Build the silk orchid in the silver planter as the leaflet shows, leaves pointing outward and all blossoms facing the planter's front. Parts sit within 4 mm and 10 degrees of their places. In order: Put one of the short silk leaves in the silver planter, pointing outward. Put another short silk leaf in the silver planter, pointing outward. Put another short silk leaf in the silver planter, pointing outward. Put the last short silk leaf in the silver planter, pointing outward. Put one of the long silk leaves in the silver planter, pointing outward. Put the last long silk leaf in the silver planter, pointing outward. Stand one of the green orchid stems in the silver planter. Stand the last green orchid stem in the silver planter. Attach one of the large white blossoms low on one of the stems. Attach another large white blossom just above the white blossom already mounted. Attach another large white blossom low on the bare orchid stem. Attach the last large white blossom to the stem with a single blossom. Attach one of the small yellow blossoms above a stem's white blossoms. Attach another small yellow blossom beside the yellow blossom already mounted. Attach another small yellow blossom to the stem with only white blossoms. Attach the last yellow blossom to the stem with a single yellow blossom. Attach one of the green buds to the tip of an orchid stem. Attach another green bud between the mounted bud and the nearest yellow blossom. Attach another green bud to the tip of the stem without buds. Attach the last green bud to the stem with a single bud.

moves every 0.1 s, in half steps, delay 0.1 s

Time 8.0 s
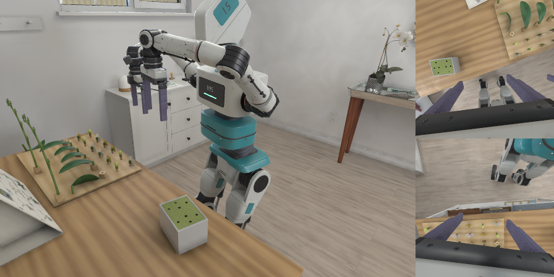C525 R415608569500600500556500417128e434533642 L450585491500600500444500583128e517530459

hold
R500494500 L500494500
R500480500e500482500 L500480500e500482500
R500466500e500464500 L500466500e500464500
R500460500e498458499 L500460500e500458500
R500468500e498464499 L500468500e500464497
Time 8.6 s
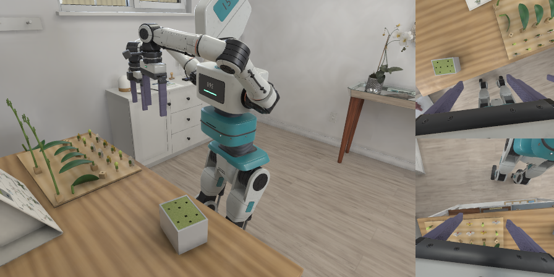C525 R415602569500600500556500417128e434527642 L450579491500600500444500583128e517524460

R500482500e500478500 L500482500e500478497
hold
hold
L500498500
hold
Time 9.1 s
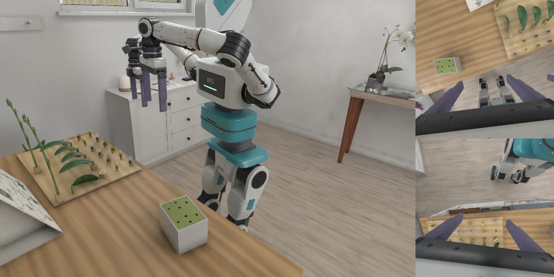C525 R415599569500600500556500417128e434524642 L450576491500600500444500583128e517521459

R500498500
hold
R495498504500502500500
R488496509499504502500
R482494517498506503500
R474490523498510503500e514500521
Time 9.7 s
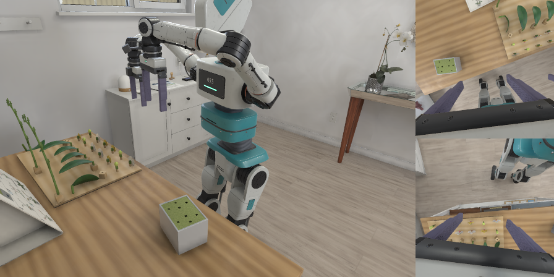C525 R413599570499600499554500416128e434525644 L450576491500600500444500583128e517521459

R467488530496512505500e517500523
R463486535496514505500e518504529
R461488544496516505500e519510535
R458488551494518505500e522514537
R457490555494518505500e524518541
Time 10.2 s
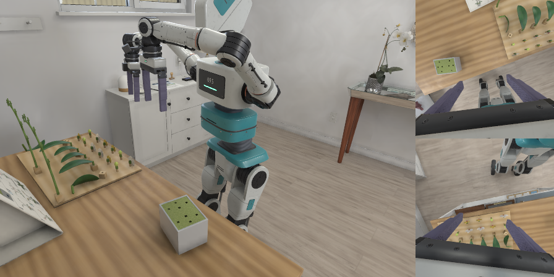C525 R404595580495600495542498409128e440527653 L450576491500600500444500583128e517521459

R456492560492520504500e522522540
R457496563493520502500e521526539
R462502566492520501500e521534541
R464508566490520500500e521540541
R467516563490518500500e518544536
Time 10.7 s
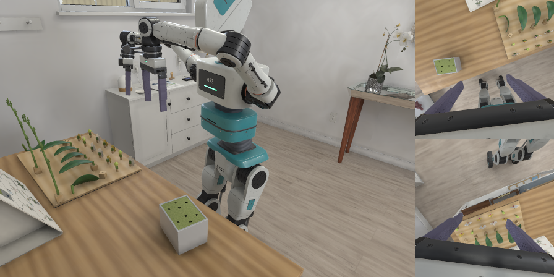C525 R392594597492599487525490404128e446537665 L450576491500600500444500583128e517521459

R472526559490516497500e513550533
R474534553491516495500
R477540543490512493500
R481546531490508493500e496560515
R484552521492506491500e488568509
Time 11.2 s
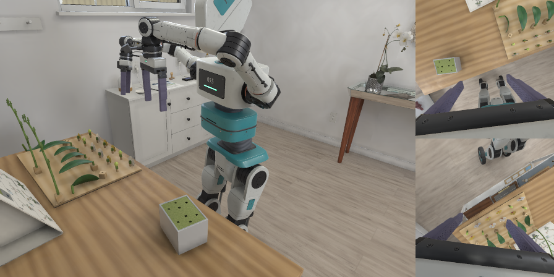C525 R385603611494597477511478403128e447552672 L450576491500600500444500583128e517521459

R487556507492504491500e486560502
R488556496493500492500e478556496
R487552485496494492500e473556486
R487548475498492493500e464548478
R489548469500490493500e465542473 Le499500502
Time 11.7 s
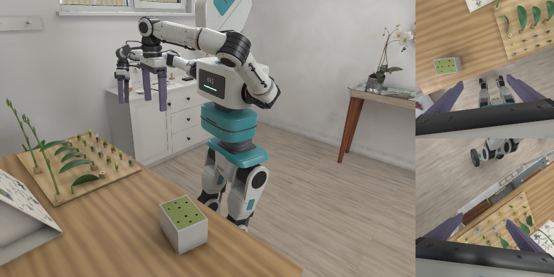C525 R381618610502596471509471405128e441568669 L450576491500600500444500583128e517521459

R486540462502488497500e460532469
R483532457504486498500e458526463
R485526458507484498500e459516461
R483518459507484500500e462506461
R484510462510486503500e463502459
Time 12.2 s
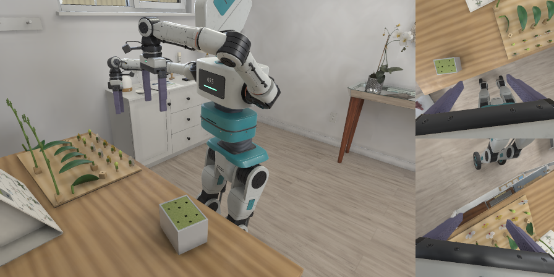C525 R377627600509596475521473406128e430573659 L450576491500600500444500583128e518521459

R483506467512486504500e468492463
R479500471511486506500e469488461
R478492476511488506500e472486464
R480490480512488507500e476482466
R479488484512490507500e481480473
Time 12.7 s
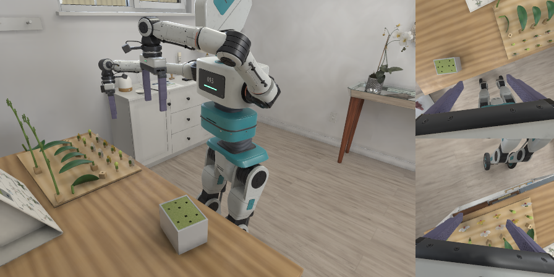C525 R372627591508599487534485407128e422570649 L450576491500600500444500583128e518521459

R480486487511492509500e482478474
R482484491511492509500e487480477 Le502496501
R485484493510494507500e489480479
R487488497508496506500e491482483
R490490497506496505500
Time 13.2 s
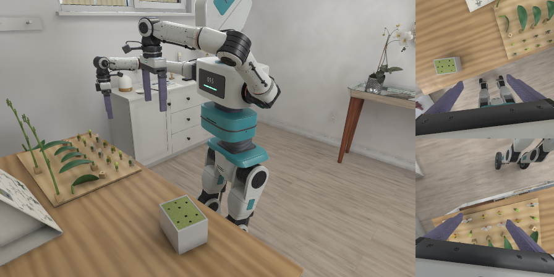C525 R367623589502600497541497409128e419565643 L450576491500600500444500583128e518520460

R491492498
R496494499502500501500
hold
hold
hold
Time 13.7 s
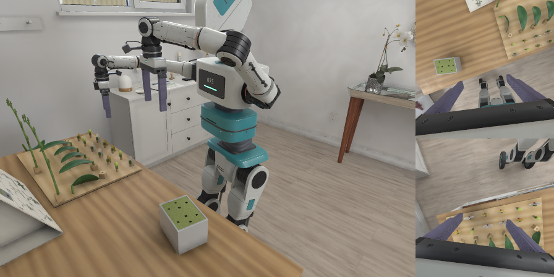C525 R366622588500600500542500409128e418564641 L450576491500600500444500583128e518520460

R495516514499500502460 L528518484
R488532529498500506460 L557536468
R481548544493500515460 L569542462
R476560554490498523500 L569540462
R471566564488498526500 L566540463
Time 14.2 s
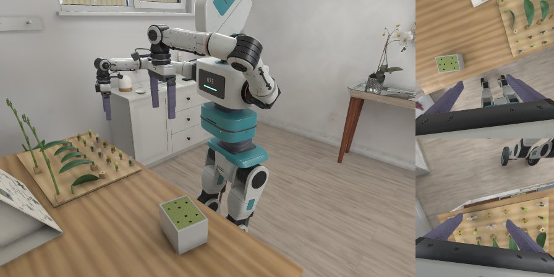C525 R362630595492600497542500409122e424568651 L462584485499600500444500583128e530525449

R472562559489500524460 L566540463
R480548545492500517468 L566540463
R487534530495500509500 L568540464e569526470
R492518517 L566542463e571528474
L566542463
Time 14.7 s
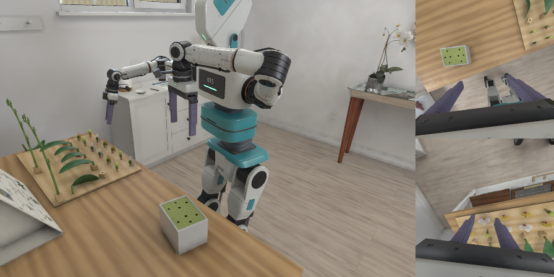C525 R357643608477597489543500410058e431570661 L481595475499600500444499583128e550533439

L566540463
L566540463
L569540462
L569542462
L566542463
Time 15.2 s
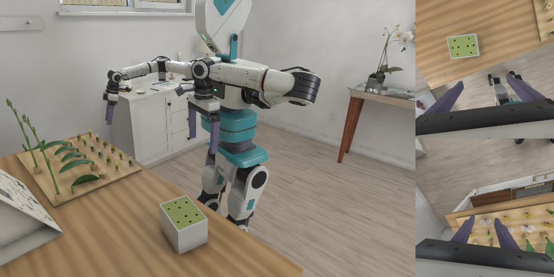C525 R357643608477597489543500410058e431570661 L499606465499600500444499583128e571547435

L566540463
L566540463
L566540463
L566540463
L561538466
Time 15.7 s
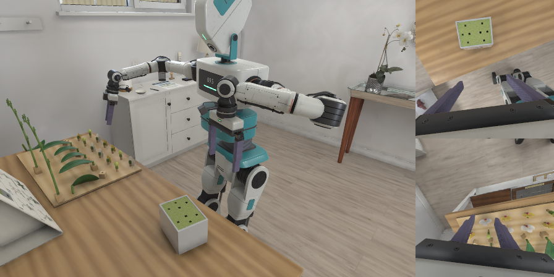C525 R357643608477597489543500410058e431570661 L518618455499600501444499583128e593565440

L539524479
L513508493
hold
hold
B500500501
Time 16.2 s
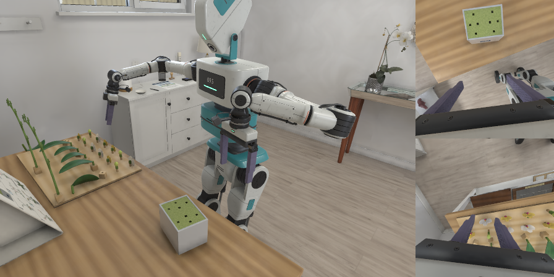C525 R356643608477597489543500410058e431570661 L525622451500600500444500583128e598570443

B503500509
B508500524
R500500497 L500500500 B514501541
R499500494 L501502498 B518501555
R499500494 B521501563
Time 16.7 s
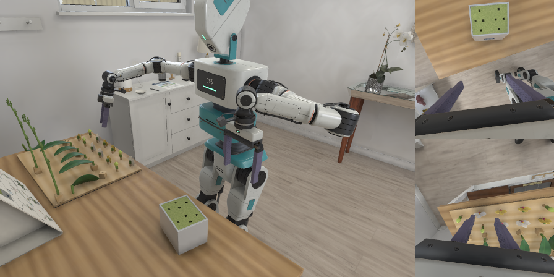C525 R350643590478597487551500414058e417570646 L532622449500600500437500578128e607570448

B521501565
B521501563
B518501556
R500500500499500502500 B514501544
R500500503 B509501528
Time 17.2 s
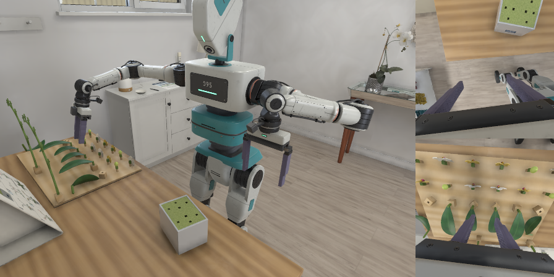C525 R341643539482597483569500428058e394570611 L550622444500600500421500561128e623570461

R501498506 B504500512
R500500507 L499498502
R499500504
hold
hold
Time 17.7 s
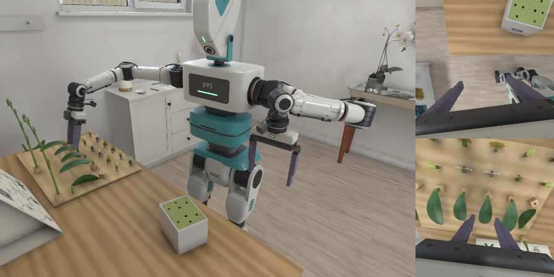C525 R341643533482597481572500430058e393570609 L553622444500600500419500558128e624570462

R497518498
R492538494
R489554491
R489558489
R490546490
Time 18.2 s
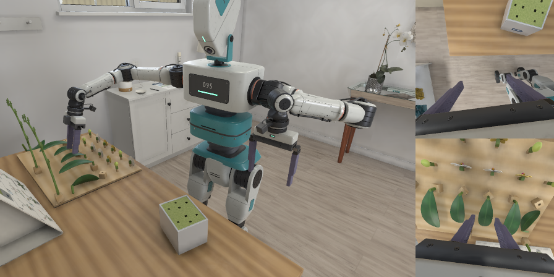C525 R339652531482597482572500430058e391572605 L553622444500600500419500558128e624570462

R494530495
R497516498
hold
hold
R500498500500500500460
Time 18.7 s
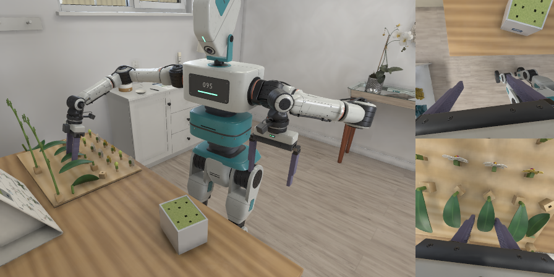C525 R338658530482597481572500430058e391574603 L553622444500600500419500558128e624570462

R500498500500500500460
R500500500500500500460
hold
R500500500500500500460
R500500500500500500490
R500500500500500500490
R500500500500500500490
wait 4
R500482500500500500507
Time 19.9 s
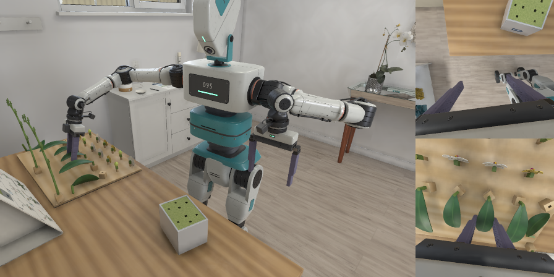C525 R338658530482597481572500430044e391574603 L553622444500600500419500558128e624570462

R500464500
R500450500500502500500
R503444500500504500500
R515444494500516500500
R524450488500530500500
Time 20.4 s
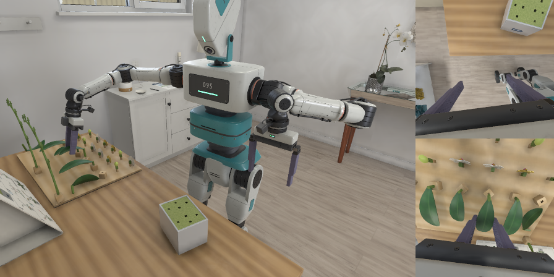C525 R338647530481596482570500428045e391571605 L553622444500600500419500558128e624570462

R532466484500544500500
R539480479500554500500
R548492474500564500500
R557498466500572500500e484496452
R561508456500578500500
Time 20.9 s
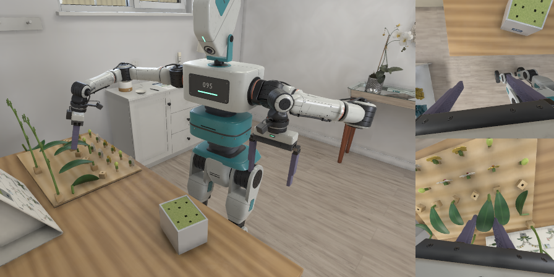C525 R349640524474596493527500404045e389570599 L553622444500600500419500558128e624570462

R562514452500582500500
R563522450500582500500
R565522449499580502500
R563520450499580502500
R562518452500582500500
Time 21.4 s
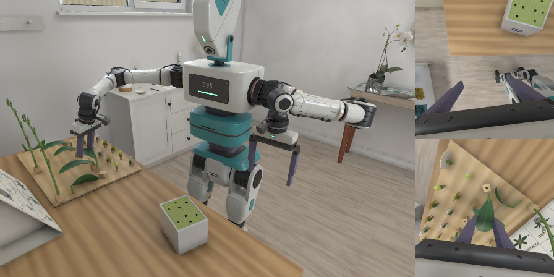C525 R367644511475596513453500411045e387574575 L553622444500600500419500558128e624570462

R561510454500580500500
R562502459499576502500
R561492466499568502500
R556484473500556500500
R546482480500534500500e508494470
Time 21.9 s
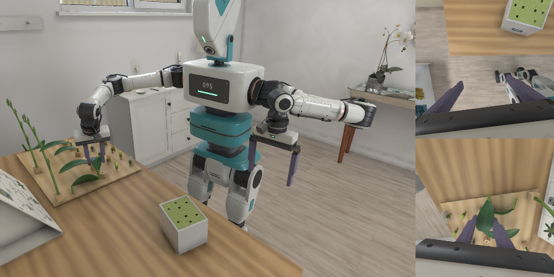C525 R384645500489596526407500463045e390577557 L553622444500600500419500558128e624570462

R535482487500516500500e503482482
R520488493e501484496
hold
hold
hold
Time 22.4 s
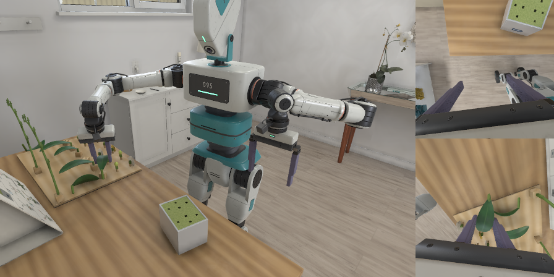C525 R390642498493596527404500474045e390574554 L553622444500600500419500558128e624569462

B499500501
B490500508
B475500521
B461499533
L506498505 B455498538
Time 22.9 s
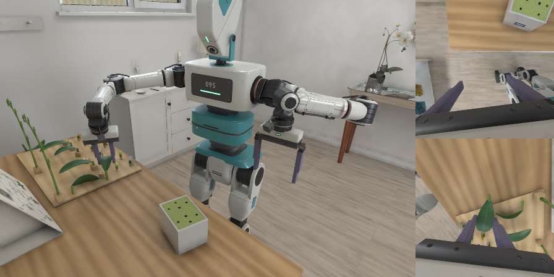C525 R399642498491596527405501468045e396574555 L564622454500600500416500554128e635569476

R501498498499500502500 B458498535
B470499526
R498502499 B487500513
R497504500 B499500510
B503500521
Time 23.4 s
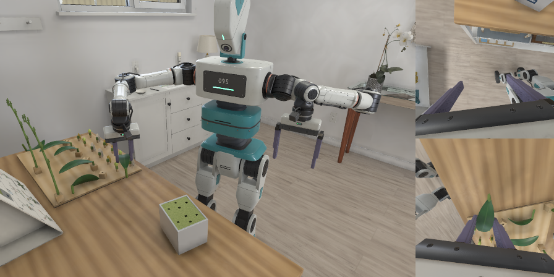C525 R411642499488596526408499460045e404574555 L581622470500600500411500546128e649570498

R500500497 B502500539
R504496498 B501500554
B500500563
L502500501 B499500567
R500500500 B499500566
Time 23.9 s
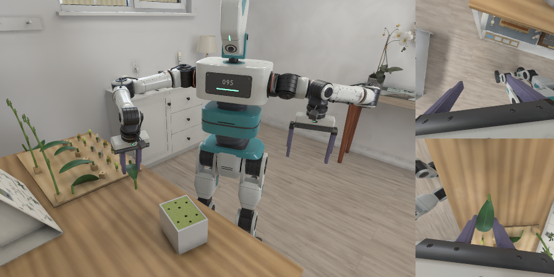C525 R428642475484596523418500442045e410574529 L600622481500600500404500527128e661570522

B500500561
B500500553
B500500540
L498500499 B500500524
R497500500
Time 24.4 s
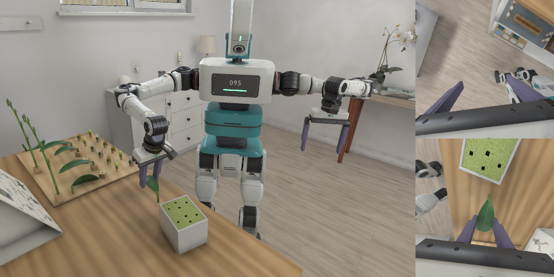C525 R447642459479596520430500429045e420574508 L615622494500600500400500510128e668570546

R496502502 L497500498
hold
hold
hold
R506482505500504500500e498482499
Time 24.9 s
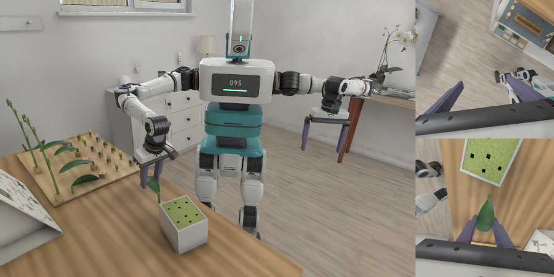C525 R447642459480596520430500429045e419574508 L615622494500600500400500510128e668569545

R514464508500512500500e500466497 Le500500500
R526452505500528500500e509456492 Le502494501
R536450500500548500500e521448483
R543458493503564500500e526460480 Le500502500
R551462483501574498500e529476479
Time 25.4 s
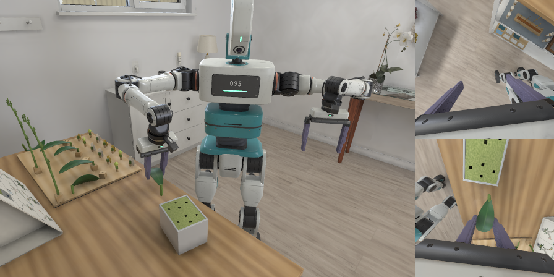C525 R455630460488596526410500457045e422563505 L615622494500600500400500510128e668570545

R560472475500578500500
R567480468500582500500
R573484461500584500500
R574490453500584500500
R579494447500582500500
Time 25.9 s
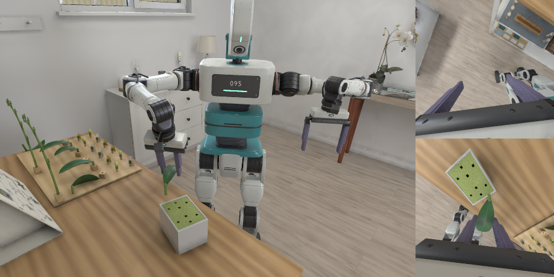C525 R473625450509596528406500533045e433562498 L615622494500600500400500510128e668570545

R580498445501584498500
R580502443498584499500
R576506440498584499500
R572510442498584499500
R568512444498584499500
